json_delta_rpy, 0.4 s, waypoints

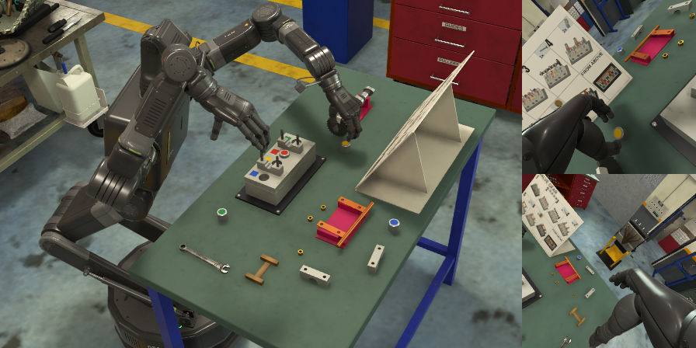R 430 -322 1239, 0 0 -100, 100 0 0, 96, tips 15 -12 123, 21 106 124, 4 106 125, -13 107 122, -28 104 102. L 599 126 924, 1 2 -100, -83 56 0, 42, tips 15 -18 124, 23 -75 125, 7 -75 126, -10 -41 66, -21 -39 60. Camera 797 -1372 2119, -22 71 -67, 97 23 -7

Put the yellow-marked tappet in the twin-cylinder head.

{"right": {"position": {"x": -0.8, "y": -0.3, "z": 0.3}, "rotation": {"roll": 0.0, "pitch": -0.1, "yaw": 0.0}}, "left": {"position": {"x": 8.1, "y": 7.5, "z": -15.4}, "rotation": {"roll": -0.9, "pitch": 0.2, "yaw": -0.7}, "thumb": {"thumb_x": 0.3, "thumb_y": 0.1, "thumb_z": 0.0}, "index": {"index_x": 0.0, "index_y": 0.2, "index_z": 0.7}, "middle": {"middle_x": 0.0, "middle_y": -0.4, "middle_z": -0.1}, "ring": {"ring_x": 0.0, "ring_y": 0.0, "ring_z": -0.4}, "little": {"little_x": 0.1, "little_y": -0.3, "little_z": -0.8}}}
